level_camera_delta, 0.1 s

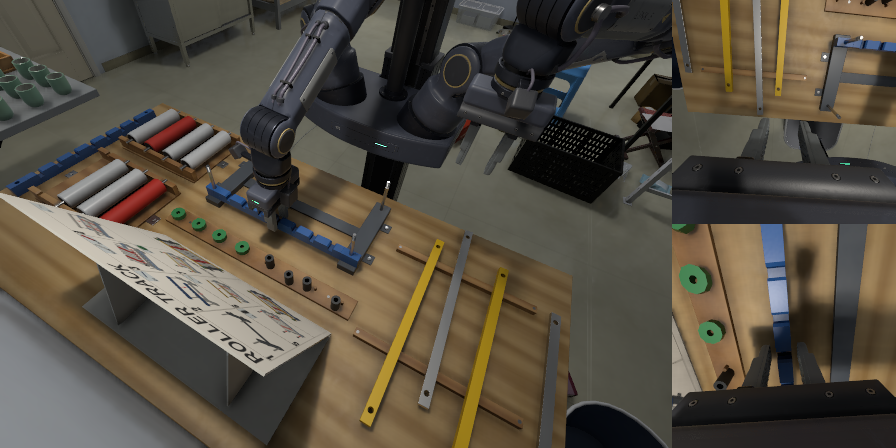R -92 530 438, -1 100 1, 48 0 88, 32. L 252 312 400, 0 100 0, -88 -1 48, 36. Camera 1372, 5 77 63, 100 -7 0

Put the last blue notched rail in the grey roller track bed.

R482470509501495501500 L500500500
